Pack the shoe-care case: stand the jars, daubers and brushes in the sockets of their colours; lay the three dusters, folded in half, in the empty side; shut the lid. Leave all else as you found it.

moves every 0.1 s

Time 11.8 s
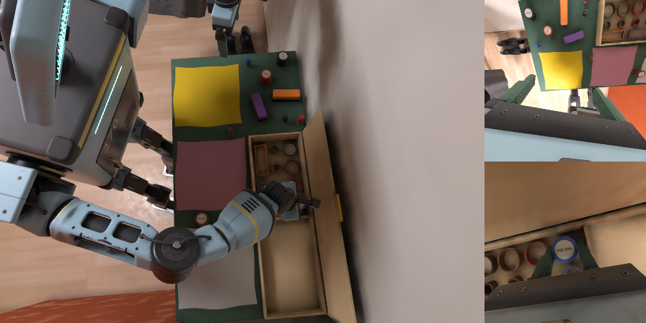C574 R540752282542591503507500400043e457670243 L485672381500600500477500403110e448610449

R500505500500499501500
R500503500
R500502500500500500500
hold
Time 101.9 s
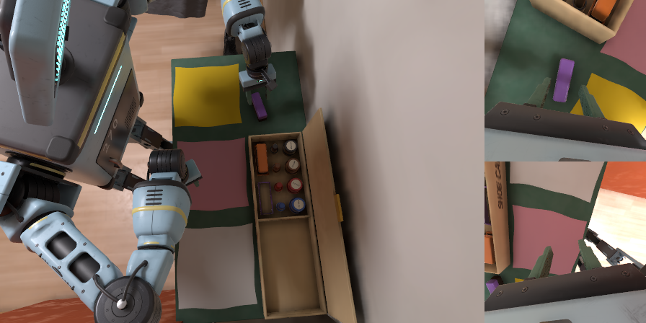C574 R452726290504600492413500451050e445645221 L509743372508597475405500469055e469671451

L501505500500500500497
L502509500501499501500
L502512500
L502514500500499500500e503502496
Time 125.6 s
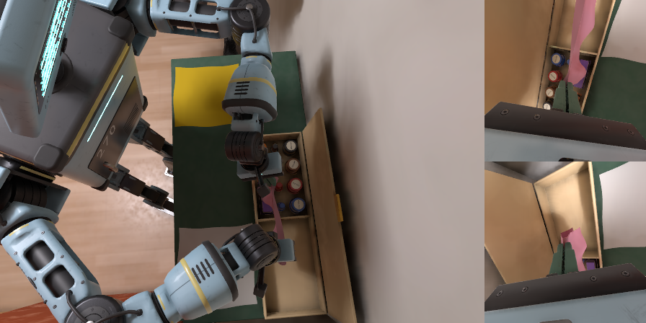C574 R522713241537592490407537492002e432648214 L518712289538590480407537492002e498656379

R527499466499500495500 L527500466498501495500
R525501467500500495500 L525502466498501495500
R523504466500500496500 L523504466498501496500
R522502466500500496500 L522502467498501496500
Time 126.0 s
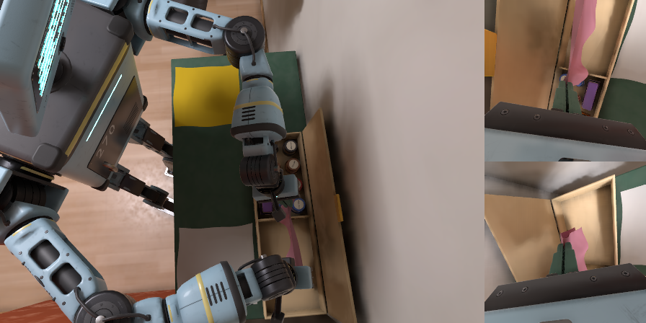C574 R533713226543590490410542492002e434652215 L528713275543587477410542492002e495658365

R520501469500500496500 L520502469499501496500
R517502473500500497500 L517503472499500496500
R514501477500500497500 L514502477499500497500
R512501483 L511501482499501498500
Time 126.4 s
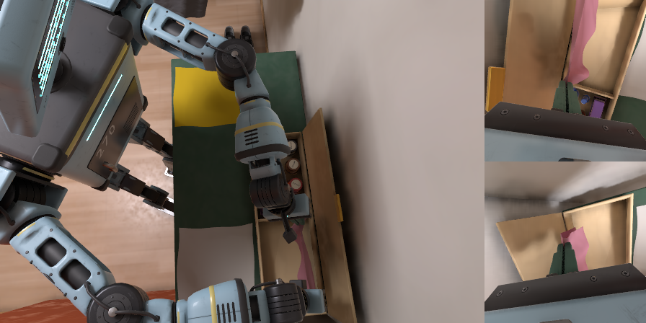C574 R540714215547588491412546492002e437657218 L536714263546585476411546492002e490661352

R508501488 L508501488499501498500
R505501493499500499500 L505501493
hold
hold
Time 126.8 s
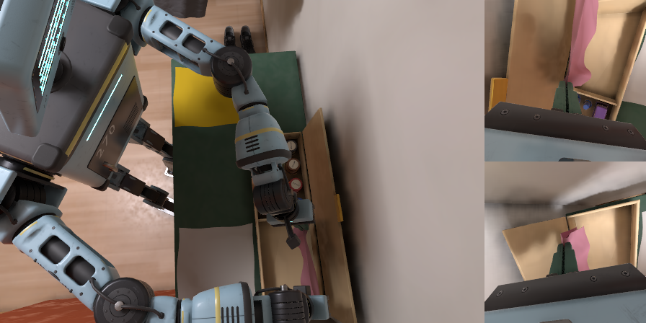C574 R542714213548587490412547491002e438658221 L537714261547584475412547492002e487662347

hold
R500499499
hold
hold
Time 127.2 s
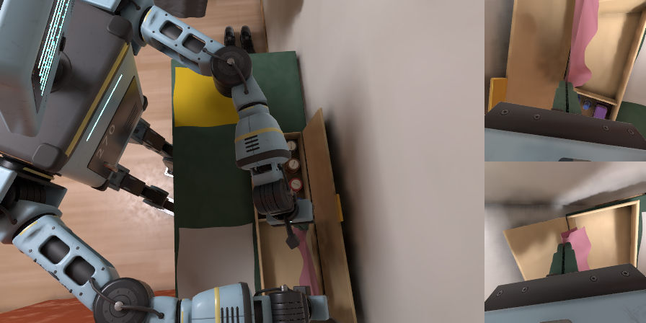C574 R542714213548587490412547491002e438658221 L537714261547584475412547492002e487662348

hold
L500500500
hold
hold
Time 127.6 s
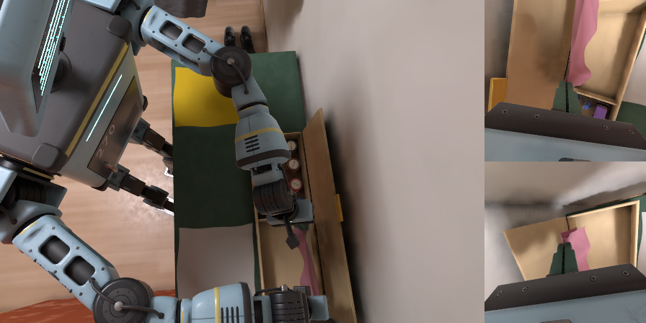C574 R542714213548587490412547491002e438658221 L537714261547584475412547492002e487662347

hold
hold
hold
R501505499500501499500 L501504499500500499500
R502510498500501498500 L502509498500500498500
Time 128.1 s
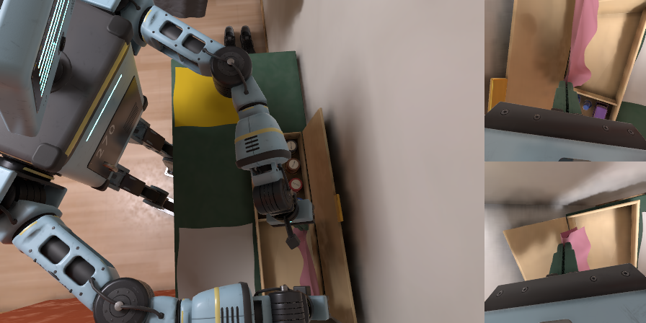C574 R542714213548587490412547492002e438658221 L537714261548584475412547492002e487662347

R504516497501500497500 L503516497500500497500
R506518496501500496500 L505519497500500496500
R509518498500500494500 L509519498500500495500
R513514499500501493500 L514514499500500493500e495506492
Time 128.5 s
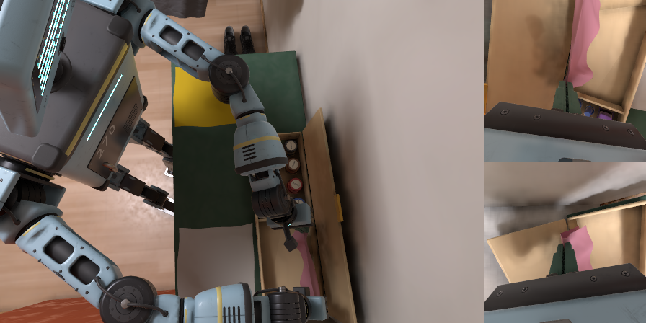C574 R544722211553584491415552492002e439664221 L540722259552582475415552492002e485667345

R516512501500500493500 L516511500501500493500e495505493
R516511501500500494500 L515509501501500494500e496506494
R510512500500500496500 L509513501500500496500
R503511500 L502511500
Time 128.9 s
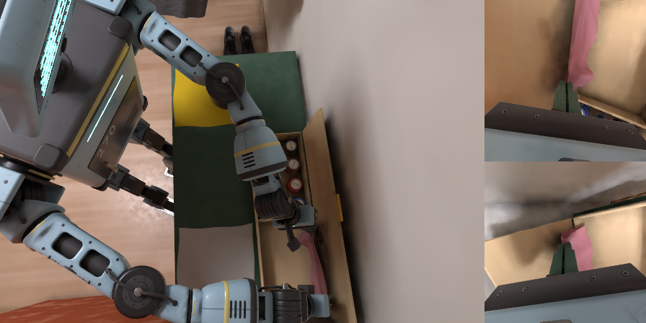C574 R550727212560580491420559493002e442669226 L546727260559577476420559493002e484670342

R494512500500500502500 L493512499500500502500
R487512499500500505500 L487512499500500505500
R484511498499500507500 L485511499499500507500
R482512498499500508500 L483511499499500508500
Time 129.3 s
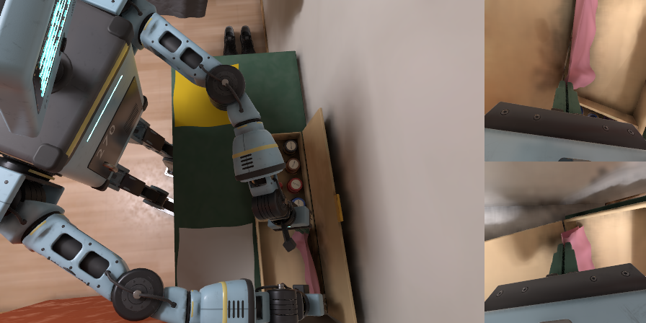C574 R546732211555583491416554493002e440670224 L541732259554580475416554492002e483672343

R483512499500500508500 L483512499500500508500
R483512499500500507500 L483513499500500507500
R486510499500500505500 L486510498500500505500
R491506499500500504500 L491506499499500504500
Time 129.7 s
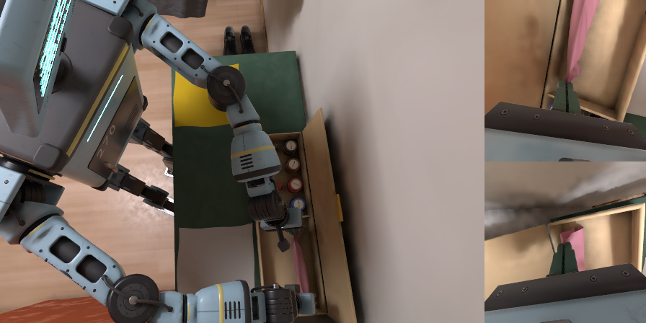C574 R539737211547588490412546492002e438670221 L534737259546585475411546492002e483674343

R495503499 L495503500
hold
hold
R500500500
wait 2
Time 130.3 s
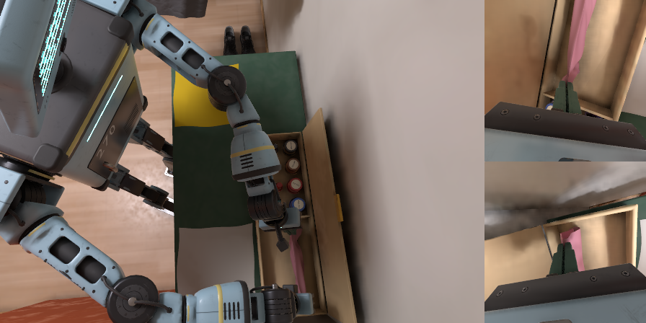C574 R538738211545589491411544492002e438670221 L533738259544586474410544492002e483675344

R500496500499501500500 L499496500
R498492500498501501500 L498492500500500501500
R496485499497501502500 L496484500499500502500
R494479499496501503500 L494478500498501503500
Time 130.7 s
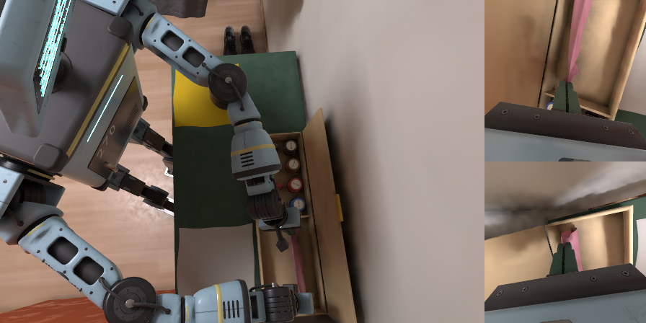C574 R537734211543589488410543492002e437667220 L532734258543586474410542491002e485673345

R492472500495502504500 L492472499498501504500e508483509
R489470500495502505500 L489471500498501505500e507482508
R484472499496502507500 L485471499498501507500e506484508
R480473498496501509500 L480473498498500509500
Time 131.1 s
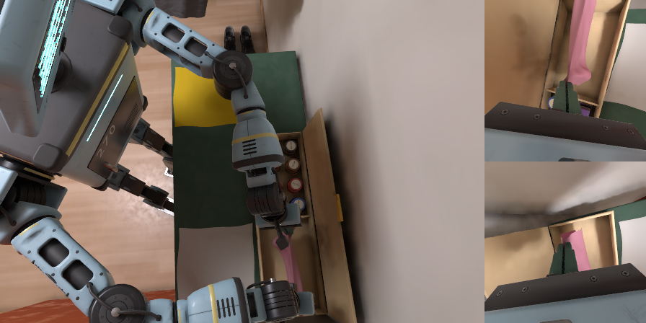C574 R532722210537591480407536492002e435658217 L527722258536588470407535492002e488666349

R474480498497501512500 L473480498499500512500
R469483497498501514500 L470483497499500514500
R465489497499500517500 L466490497498500516500
R464495497499500518500 L464495496498500517500
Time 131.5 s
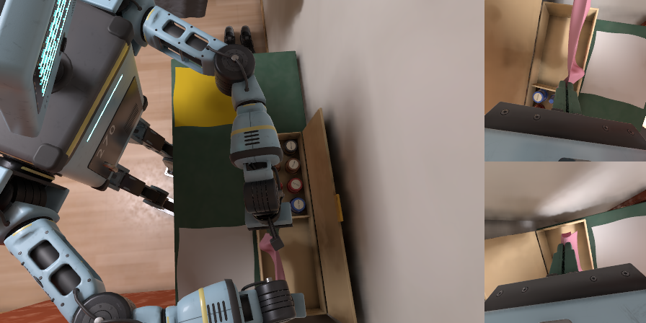C574 R519714209518596476402516491002e433651214 L514714257518593468402516491002e489664350

R465502497499500518500e498493500 L466501497499500517500
R468507497499500517500 L468505497499500516500
R474512498499500513500 L473512497499500513500
R481518499499500510500 L481518499499500510500
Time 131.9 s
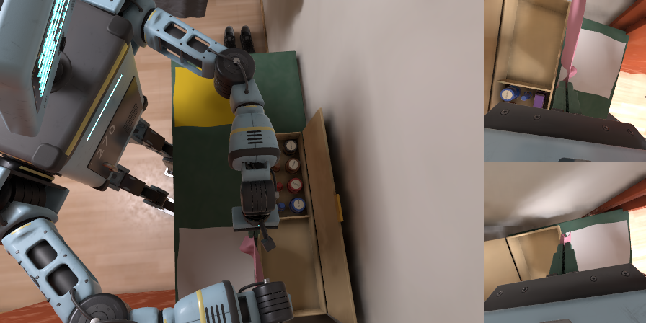C574 R505717208496597475401493491002e432650214 L501717255497594466401493491002e488668350

R488520499500500506500 L489520499499500506500e499511501
R494520500500500504500 L494519500500500503500
R497516500 L497515500500500502500
R499510500 L498510500
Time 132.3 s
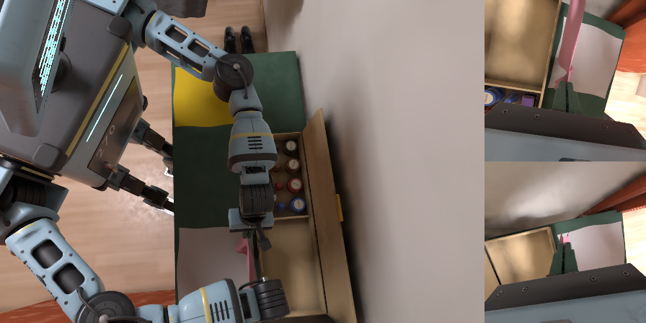C574 R502725208489596474401486491002e433654214 L497725255490593466401486491002e487673350

L500504500
hold
R500501500
R500501500
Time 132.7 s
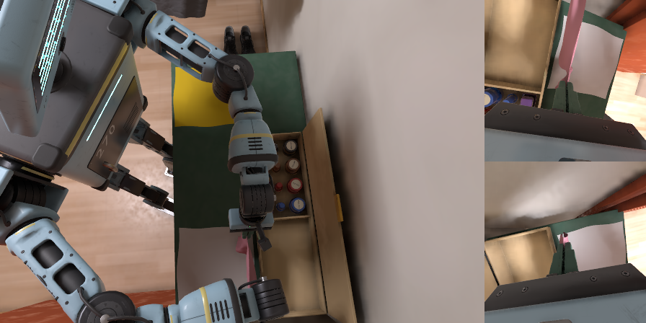C574 R502726208489596474401486491002e433655214 L497726255490593465401486491002e487673350

hold
L500500500
hold
hold
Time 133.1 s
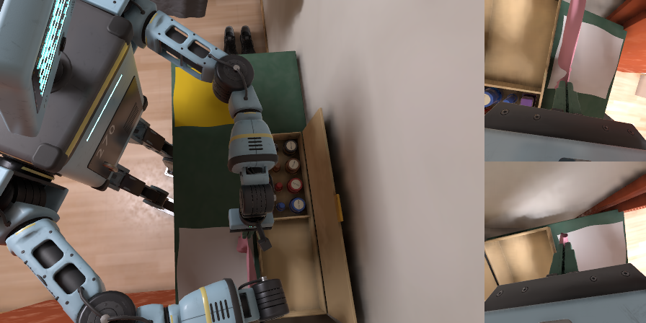C574 R502726208489596474401486491002e433655214 L497726255490593465401486491002e487673350

hold
R503500500500500499500 L503501500500500498500
R507501500500500497500 L507502501500500496500
R512503501501500494500 L512503502500500494500
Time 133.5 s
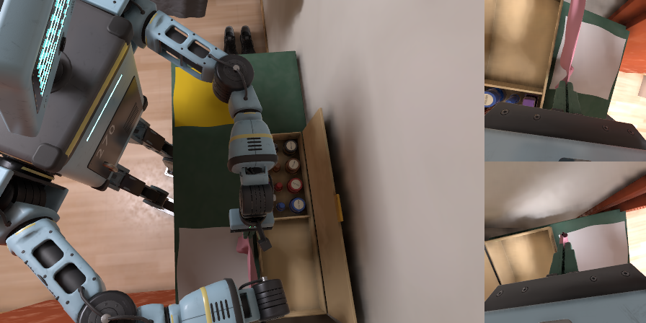C574 R503726208491596475401488491002e433655214 L499726255493594465401489491002e487673350

R518505501501500490500 L518504502500500491500
R523507501501500488500 L523506502501500488500
R525508501501500486500 L526508503501500486500
R526510502501499485500 L526509503501500485500
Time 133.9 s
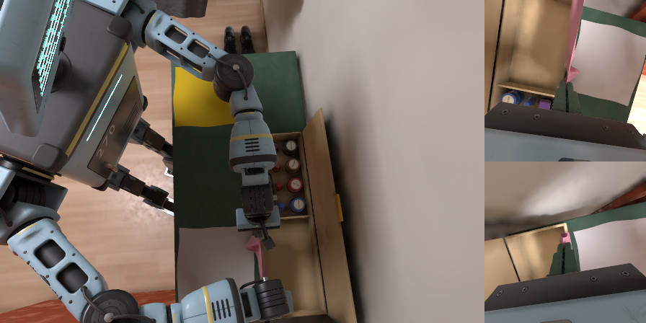C574 R512729208507597476401505491002e433657215 L508729256508594466401506491002e488672350

R526510502501499485500 L526510503501500485500
R525512501501500486500 L525512502501500486500
R524514501501500486500 L524513502501500486500
R523515502501500486500 L523514502501500486500e498501497
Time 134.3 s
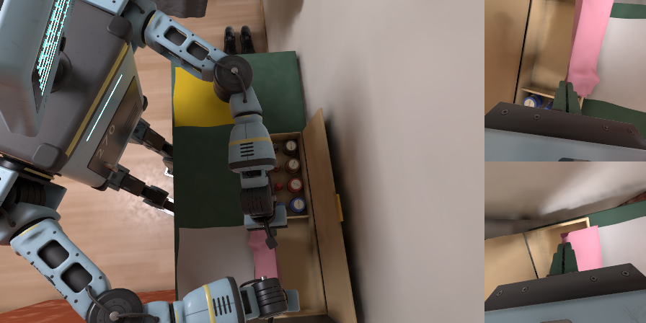C574 R523734209527594478404526491002e434662215 L519734257528590468404527491002e487673349

R522515502501500486500 L522515502501500487500
R520515501501500487500 L520515502501500488500
R518516501500500488500 L517516502501500489500
R516514501500500490500 L515515501501500490500
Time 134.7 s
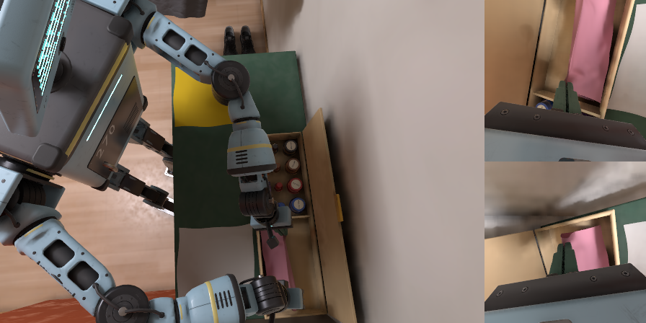C574 R532741210545587480411544492002e434668216 L528741258544584469411544492002e485676347

R513512501500500492500 L513513501501500491500
R509508500500500494500 L509508501500500494500
R505505500500500496500 L505505501500500496500
R503502500
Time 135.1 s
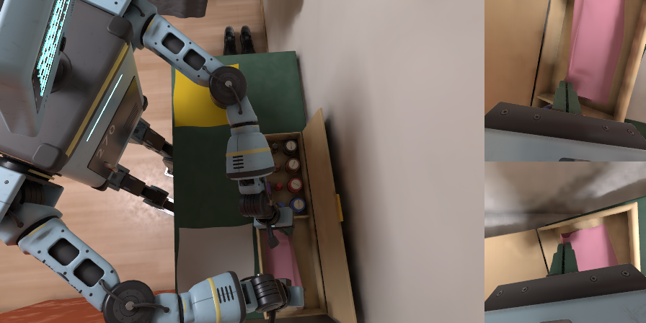C574 R536745211553583480415552492002e435672218 L532744259552580470415553492002e484678346

R501501500500500499500
hold
hold
hold
L501501501
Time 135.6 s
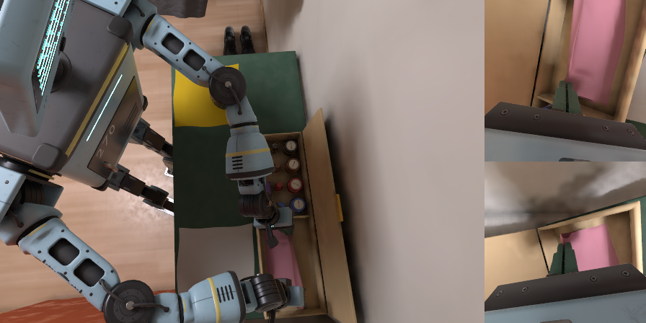C574 R537745211553582480415553492002e435672218 L532745259553580470416553492002e484678346

R503502500500500499500 L503503501500499499500
R505504500500500497500 L505505501500499497500
R508508500500500496500 L507507501500500496500
R510510500501500495500 L510510501501500495500
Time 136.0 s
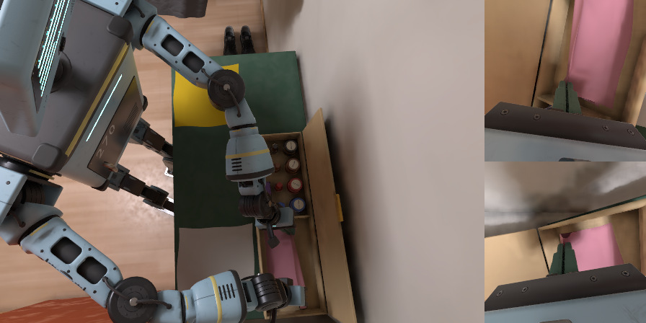C574 R539747211557580481418556492002e436674219 L535747259556577471418557492002e483680345

R512511501501500494500 L511511501501500494500
R512510500500500493500 L511510501501500494500
R511509500500500493500 L511510501500500494500
R510509501500500494500 L510510501500500494500
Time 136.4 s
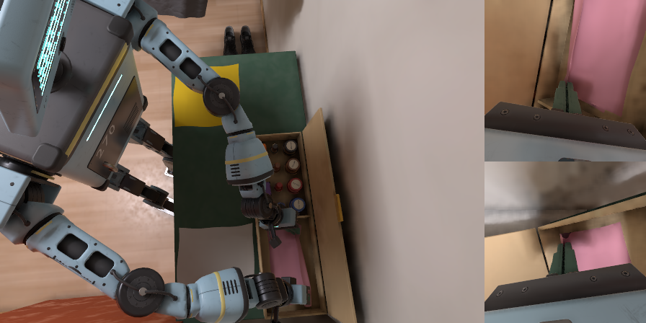C574 R544752211564575482423564493002e437679223 L540752259563572472423564493002e479684342

R508507500500500495500 L507507501500500495500
R506505500500500497500 L506505501500500497500
R504504499 L506506501500500497500
hold
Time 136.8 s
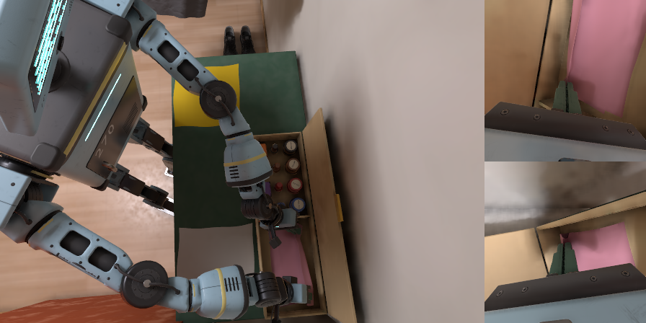C574 R546753211567572482426567493002e439683227 L540752259563572472424565494002e478685341

hold
hold
R501499499500501500510 L507505501499500496510
R501498499500501500515 L507505501499500496515
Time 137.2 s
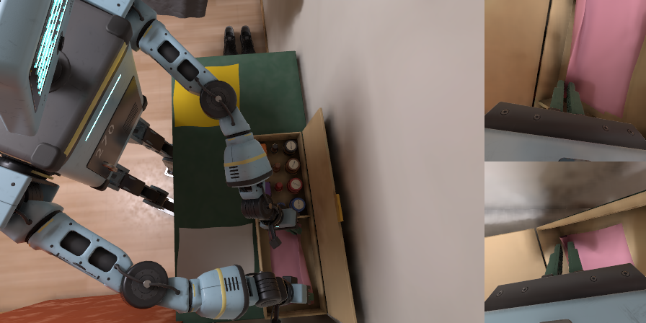C574 R545753211567572482426567494016e439683227 L540752260564572472424565494015e478685341

R502497499 L508504501498500495500
R501496499500500501505 L508503500498500496505
R499491499500500503500 L506498500498500497500
R497486499500500505500 L502492500498500499500
